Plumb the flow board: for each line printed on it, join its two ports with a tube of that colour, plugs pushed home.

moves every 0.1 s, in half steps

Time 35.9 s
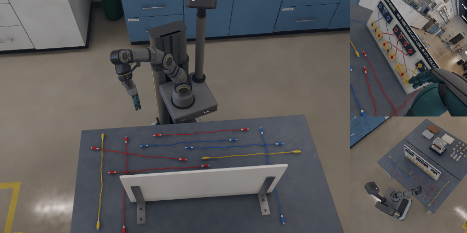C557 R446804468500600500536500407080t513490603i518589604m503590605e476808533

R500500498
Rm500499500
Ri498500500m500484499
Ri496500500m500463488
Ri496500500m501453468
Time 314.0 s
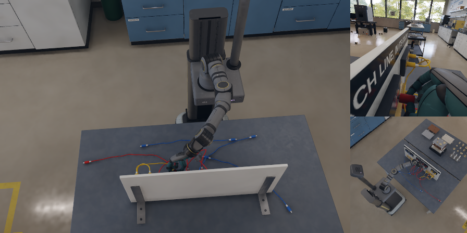C557 R491836389489578438402500518000t507531588i515549592m506538552e551817486

hold
hold
R511502486
R509502486
R511502484
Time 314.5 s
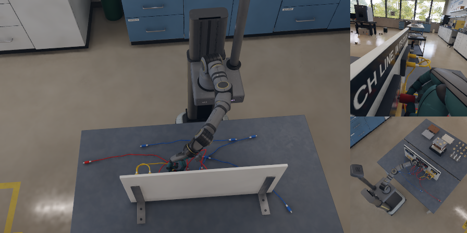C557 R491836389489578438402500518000t507531588i515549592m506538552e551817486

R511502482
R513502479
R513502477
hold
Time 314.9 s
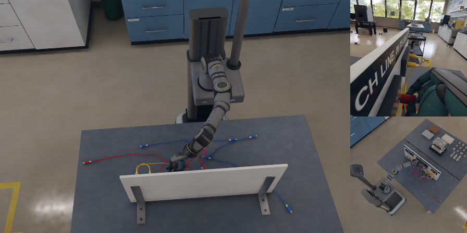C557 R491836388489578438402500518000t506532587i515549592m506538552e550817486

hold
hold
R513500487
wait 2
R504498496500478500500
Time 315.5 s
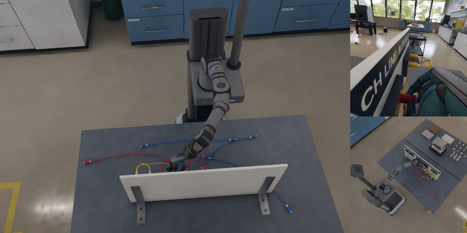C557 R491836387489578438402500518000t506532587i515549592m506538552e549817486

R494496506500462500500t510519488i506475481
R492498508500464502500t504507497i502490496
R494498506500476502500t499500499i500500501
Rt499500499i500501500
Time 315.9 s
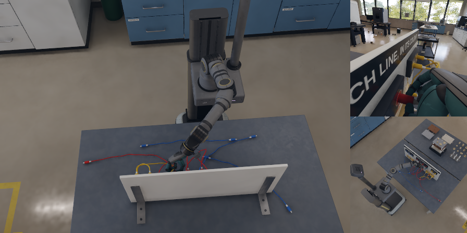C557 R491836388499578437400500501002t507529589i516549593m506538552e554812488

R498500502t499500498i500502499
Rt499499499i499502499
Rt500496499i499505499m500500502
Rt503490502i498509499m500499505
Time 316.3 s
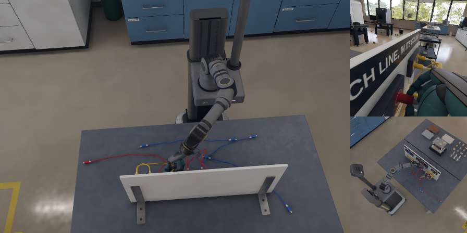C557 R491836388500578437400499499006t506527588i515553592m506538553e554812489

Rt507490503i499507499
Rt506495502i499503500m500500505
R500498502m500500505
R499486512t502501500i500499500m500500505
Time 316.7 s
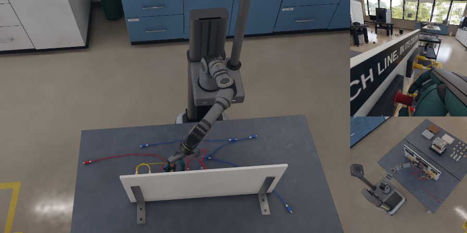C557 R491836389500578437400499499017t513519590i514559592m506537559e554812489

R497472526t501501500m500500502
R496450544m500500502e531466525
R496436556
R496446548
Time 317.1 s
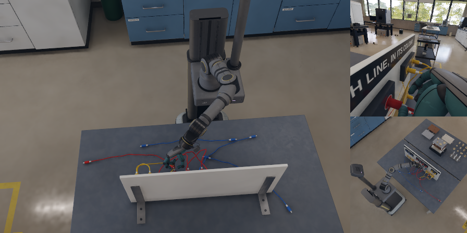C557 R491830394500578437400499499015t514520590i514558592m506537562e558807492

R497468530
hold
hold
hold
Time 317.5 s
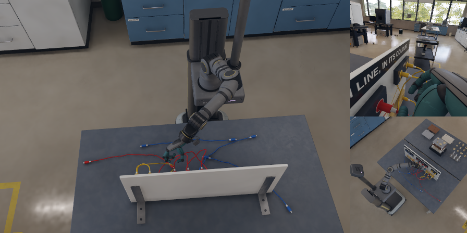C557 R490826398500578437400499499015t514520590i514558592m506537563e560804494

hold
R491492516
R479484535
R468474557
R461470572
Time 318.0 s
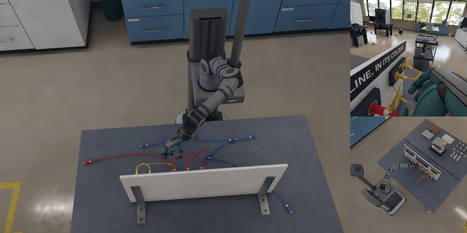C557 R488824402500578437400499499015t514520590i514558592m506537563e561801496

R461468574
R463472570
R474480547
R485490527
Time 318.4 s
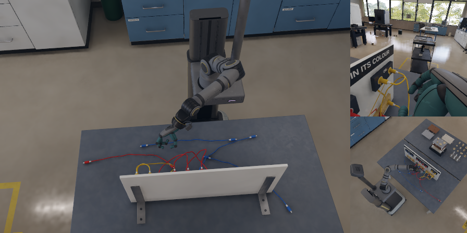C557 R483819413500578437400500499015t514520590i514558592m506537563e562794501

hold
hold
hold
hold
B500498500
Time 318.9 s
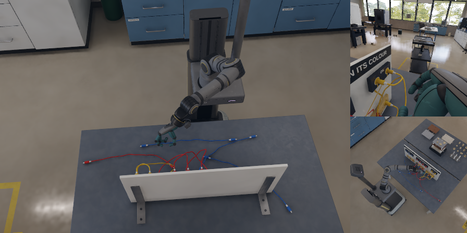C557 R482819414500578437400499499015t514520590i514558592m506537563e562793502

B500490500
B500479500
B500468500
B501458500
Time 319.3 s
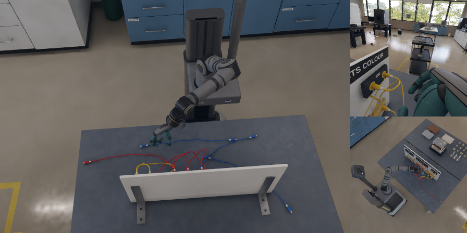C557 R474819414500578437400499499015t514520590i514558592m506537563e554793501

B501450500
B501443500
B500437500
B500433500
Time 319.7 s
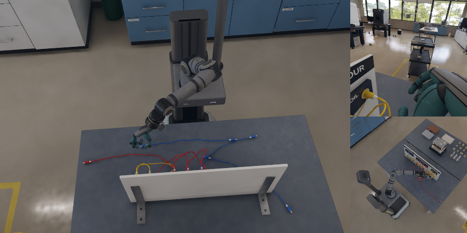C557 R451819412500578437400499499015t514520590i514558592m506537563e531793500

B501431499
B501432499
B501434500
B501438500
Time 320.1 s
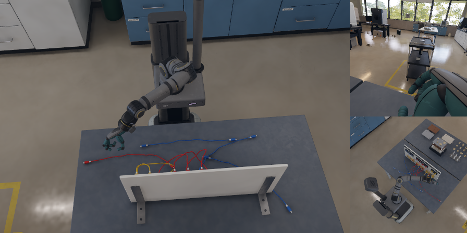C557 R421819409500578437400500500015t514520590i514558592m506537563e502793498

B501443500
B500451500
B500460500
B500470500
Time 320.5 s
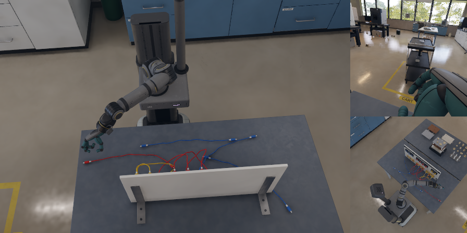C557 R400819408500578437400500500015t514520590i514558592m506537563e481793496

B500480500
B500491500
hold
hold
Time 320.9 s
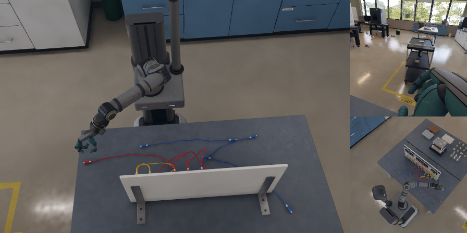C557 R395819408500578437400500500015t514520590i514558592m506537563e475793496

hold
hold
R497502524498512500500
R494504550496524502500t500501500
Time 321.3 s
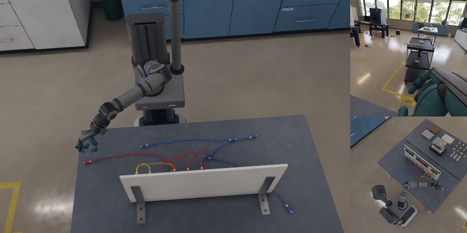C557 R395819408499578437400499501015t514520590i514558592m506537563e476793496

R489516577494540502500
R482528589492552504500i500499500
R476546587490560504500
R469562577490564504500
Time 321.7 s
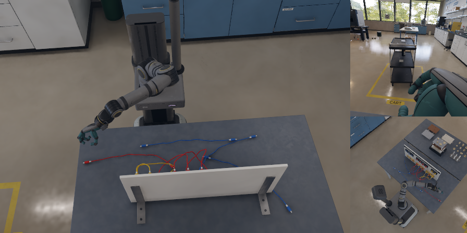C557 R392823421483575436403499525014t514521590i514558592m506537563e486798497

R465578562490568504500
R460590546490568504500
R461604528492570504500
R464614512492568502500
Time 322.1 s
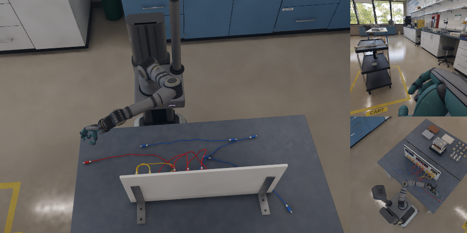C557 R386836429458571443419499558014t514521590i514558592m506537563e489815490

R468622499494570502500
R472630491496568502500
R477634485498566502500e414602458
R483638483498564500500
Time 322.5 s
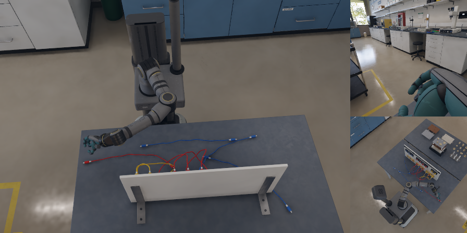C557 R381855429439569460445500584014t514521590i514558592m506537563e480833482

R489636482498560500500
R493634486500554500500
R496618490500540500500
R498598496500526500500
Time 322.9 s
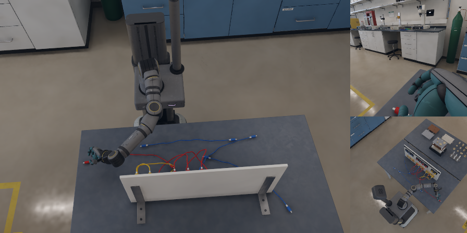C557 R379876427430568481473500596014t514521590i514558592m506537563e462843478

R500564498500514500500
hold
hold
hold
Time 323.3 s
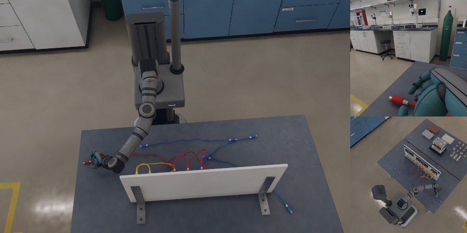C557 R379884427428568485479500598014t514521590i514558592m506537563e455845478

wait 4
R500498500
hold
hold
R488506505
R474514511
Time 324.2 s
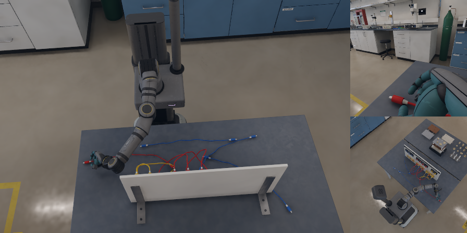C557 R379884427429568485479500598014t514521590i514558592m506537563e455845478

R463520518
R461524520
R471528515
R482534509
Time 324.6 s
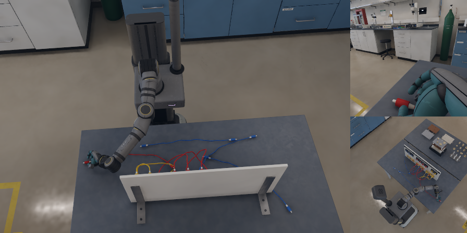C557 R373888429429568485479500598014t514521590i514558592m506537563e453847478

R492532504
R498526500
R500516500
hold
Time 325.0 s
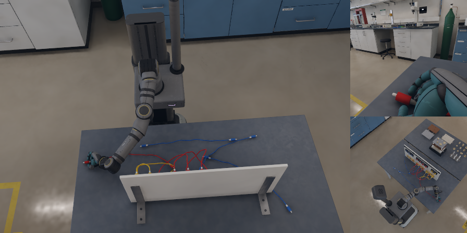C557 R372892430429568485479500598014t514521590i514558592m506537562e451849479

hold
Rt501502500i501497500
Rt501505500i501495500
Ri501495500
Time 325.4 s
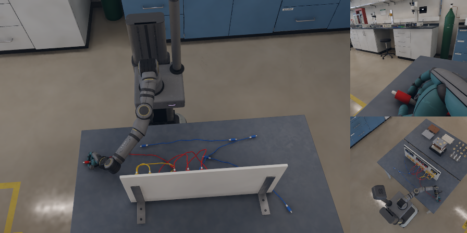C557 R373893430429568485479500598011t514522591i515555592m506537562e451849479

Ri500495500
Rt500502500i500495500
Rt500502500i500495500
Rt500502500i500500499
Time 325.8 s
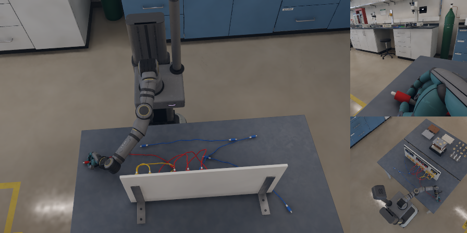C557 R372893430429568485479500598005t515526591i515550592m506537562e451849479

Rt500501499i500497498
Rt501507496i502491495m500500498
Rt502513493i503486492m500500497
R498498500t502515493i503485492
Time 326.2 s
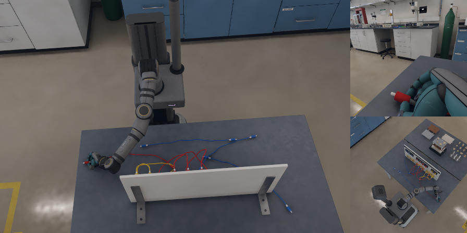C557 R372893430429568485479500598003t515527590i516548591m506537561e451849479

R500486500m500500497
R500468500t502515493
R500444500t502515492i503486491m500500497e524484497
R500430500
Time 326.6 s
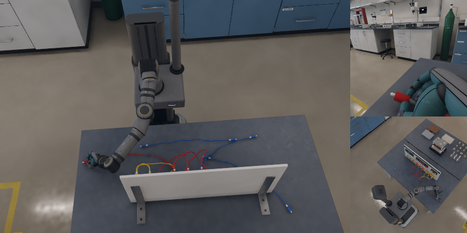C557 R372889430429568485479500598003t515527590i515547592m506537557e453847478

R500440500
Rm500500498
hold
hold
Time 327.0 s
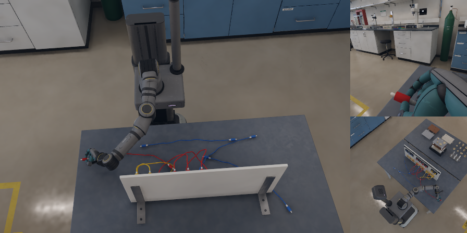C557 R372882430429568485479500598003t515527590i515547592m506537555e455845478

Rm500501498
hold
R500494500500498500500
R500474502498490498500
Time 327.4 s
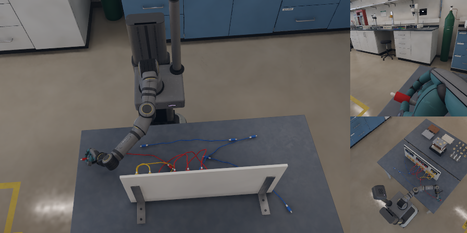C557 R372881430429568485479500598003t515527590i515547592m506538553e455845478

R502446504498482496500
R504412508498470494500
R507386512498462494500
R509370514498456494500e591436514
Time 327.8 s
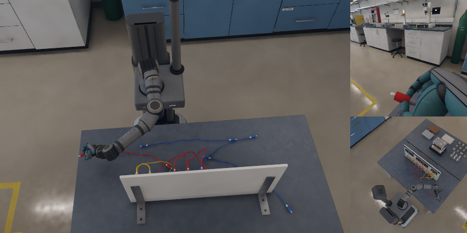C557 R373868430435570472463502593003t515527590i515547592m506538553e466839478

R511362518498454494500e579422519
R513358519498452494500e567414523
R517360521498452494500e561404531
R521360525500452494500e552398538
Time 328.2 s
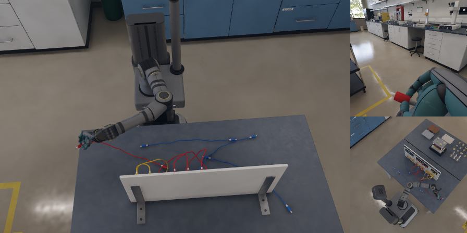C557 R376846433447572455440506580003t515527590i515547592m506538553e478826481

R527362525500452496500e546396546
R531364529502454496500e540396554
R537366528502454498500e533398561
R541368530504454498500e527402567
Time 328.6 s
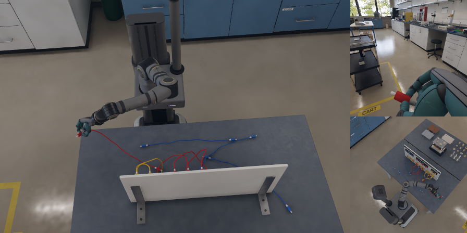C557 R382824436461573444422507562003t515527590i515547592m506538553e484810489

R545370530506454500500
R549372528506454500500
R551372528508454500500
R555374526508454500500
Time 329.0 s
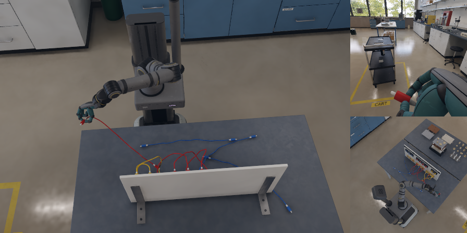C557 R391803441476575438409505541003t515527590i515547592m506538553e488796501

R559374526508454502500
R561376523510454502500
R565376523510454502500
R567376521512454501500
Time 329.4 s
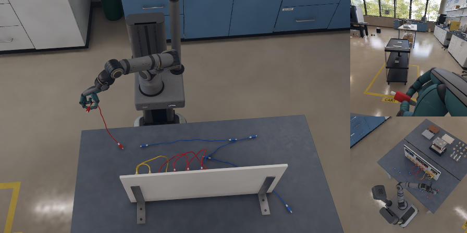C557 R401784444491578438401502517003t515527590i515547592m506538553e487785513

R567378519512454503500
R567382517512454503500
R565390515510458504500
R557406514508468502500
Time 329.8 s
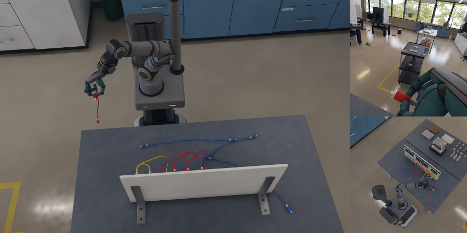C557 R412765447504582443400500493003t515527590i515547592m506538553e481778520

R546424510506478500500
R530450507
hold
R506490502500498500500
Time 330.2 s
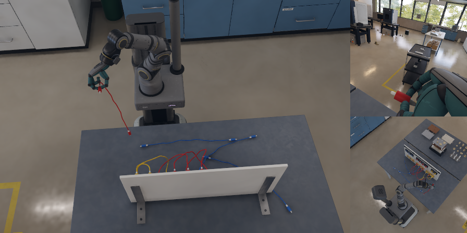C557 R418758449508583445401500486003t515527590i515547592m506538553e476776522

hold
R500500498
R498500498
hold
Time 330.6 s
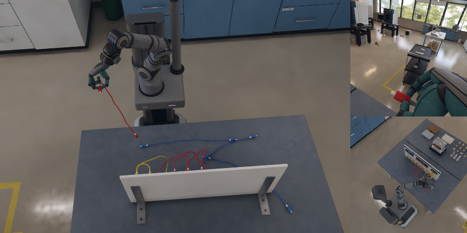C557 R418757449508583445401500486003t515527590i515547592m506538553e476776522

hold
R496500498
hold
hold
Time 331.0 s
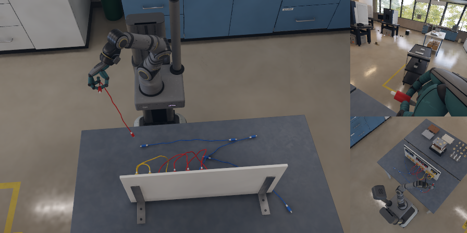C557 R418758449508583445401500486003t515527590i515547592m506538553e476776522

R498500496
hold
hold
hold
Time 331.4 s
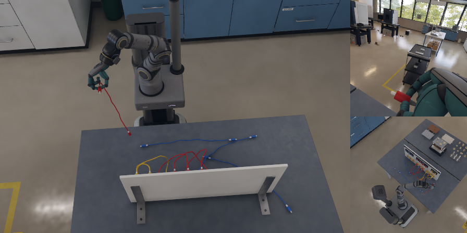C557 R417758448508583445401500486003t515527590i515547592m506538553e476776522

hold
hold
B500504500
B500510500
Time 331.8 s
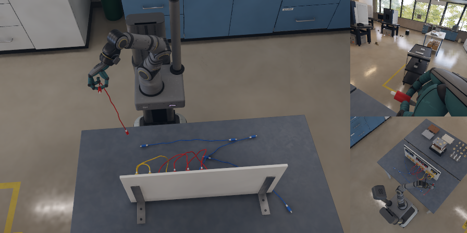C557 R418758448508583445401500486003t515527590i515547592m506538553e476776522

R502500500 B500518500
B501525500
B501533500
B501539500
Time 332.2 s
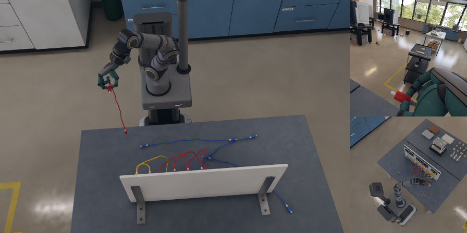C557 R430758449508583445401500486003t515527590i515547592m506538553e486776522

B501545500
B501551500
B501557500
B501561501
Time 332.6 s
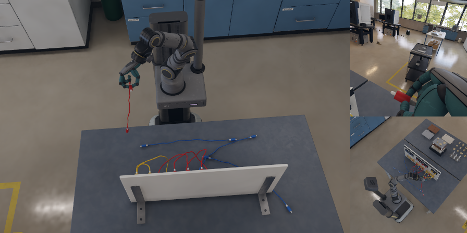C557 R452758450508583445401500486003t515527590i515547592m506538553e507776523

B502565501
B502568500
B502571500
B501573500
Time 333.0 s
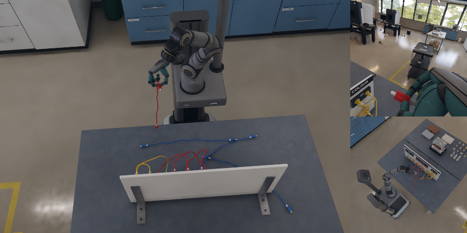C557 R482758451508583445401500486003t515527590i515547592m506538553e536776524

B502574500
B502574500
B502573500
B501572500
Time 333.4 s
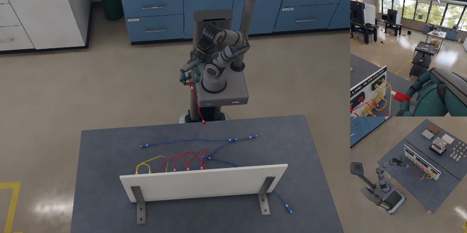C557 R513758452508583445401500486003t515527590i515547592m506538553e567776526

B501570500
B501567501
B502564501
B502560500
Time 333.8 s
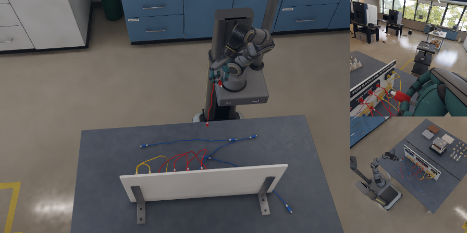C557 R542758453508583445401500485003t515527590i515547592m506538553e596776527

B501555500
B501549500
B501543500
B501536500
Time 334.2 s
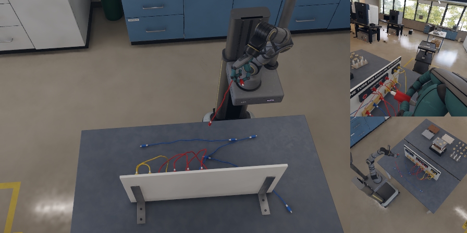C557 R562758454508583445401500486003t515527590i515547592m506538553e618776528

B501530500
B501523500
B500515500
B500507500
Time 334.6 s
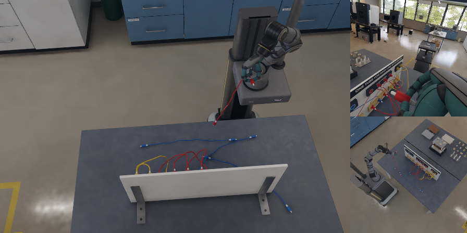C557 R571758455508583445401500486003t515527590i515547592m506538553e628776528

hold
hold
R500500498
hold
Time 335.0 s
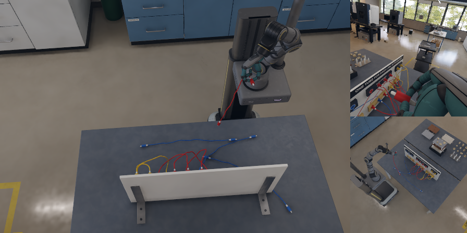C557 R570758455508583445401500485003t515527590i515547592m506538553e628776528

hold
hold
hold
R528500495
